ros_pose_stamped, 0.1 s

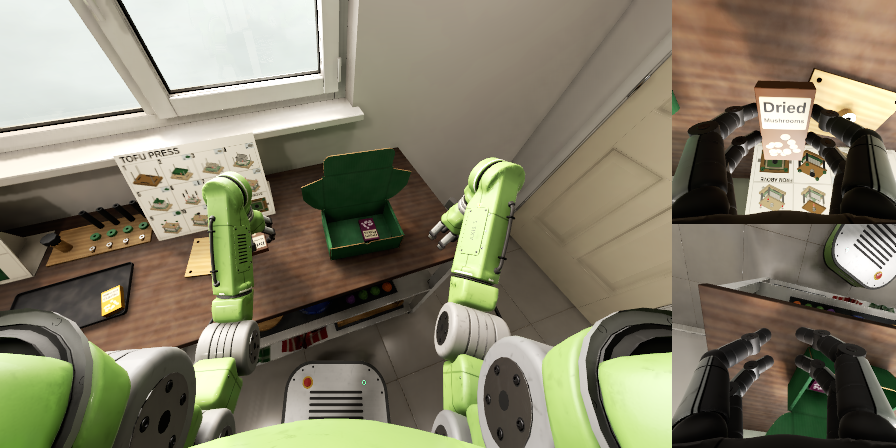R 478 -320 139, 9 2 -100, -52 85 -3, 27, tips 18 -21 147, 18 21 147, -18 21 146, -18 -21 147. L 490 246 117, 19 8 -98, -36 93 1, 52, tips 19 34 146, 18 -34 146, -18 -34 146, -18 34 146. Base. Head 0 54. Camera 106 0 722, 59 0 -81, 0 -100 0
right_pose: {position: {x: 0.4777, y: -0.3199, z: 0.1395}, orientation: {x: -0.272, y: 0.961, z: -0.003, w: 0.045}}
right_gripper: {position: 0.0266}
right_thumb: {thumb_x: 0.0182, thumb_y: -0.0215, thumb_z: 0.1466}
right_index: {index_x: 0.0184, index_y: 0.0211, index_z: 0.1465}
right_middle: {middle_x: -0.0184, middle_y: 0.0207, middle_z: 0.1465}
right_ring: {ring_x: -0.0184, ring_y: -0.0210, ring_z: 0.1467}
left_pose: {position: {x: 0.4901, y: 0.2459, z: 0.1173}, orientation: {x: -0.184, y: 0.978, z: 0.023, w: 0.100}}
left_gripper: {position: 0.0518}
left_thumb: {thumb_x: 0.0187, thumb_y: 0.0342, thumb_z: 0.1459}
left_index: {index_x: 0.0184, index_y: -0.0336, index_z: 0.1462}
left_middle: {middle_x: -0.0184, middle_y: -0.0336, middle_z: 0.1461}
left_ring: {ring_x: -0.0184, ring_y: 0.0340, ring_z: 0.1462}
base: {forward: 0.0000, left: 0.0000, turn_left: 0.000}
head: {pan: -0.001, tilt: 0.943}

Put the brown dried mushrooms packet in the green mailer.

right_pose: {position: {x: 0.4776, y: -0.3198, z: 0.1395}, orientation: {x: -0.273, y: 0.961, z: -0.003, w: 0.045}}
right_gripper: {position: 0.0267}
right_thumb: {thumb_x: 0.0182, thumb_y: -0.0214, thumb_z: 0.1471}
right_index: {index_x: 0.0184, index_y: 0.0215, index_z: 0.1462}
right_middle: {middle_x: -0.0184, middle_y: 0.0209, middle_z: 0.1463}
right_ring: {ring_x: -0.0184, ring_y: -0.0212, ring_z: 0.1462}
left_pose: {position: {x: 0.5063, y: 0.1913, z: 0.1187}, orientation: {x: -0.141, y: 0.984, z: 0.014, w: 0.104}}
left_gripper: {position: 0.0369}
left_thumb: {thumb_x: 0.0187, thumb_y: 0.0271, thumb_z: 0.1446}
left_index: {index_x: 0.0184, index_y: -0.0217, index_z: 0.1443}
left_middle: {middle_x: -0.0184, middle_y: -0.0218, middle_z: 0.1436}
left_ring: {ring_x: -0.0184, ring_y: 0.0220, ring_z: 0.1438}
base: {forward: 0.0000, left: 0.0001, turn_left: 0.000}
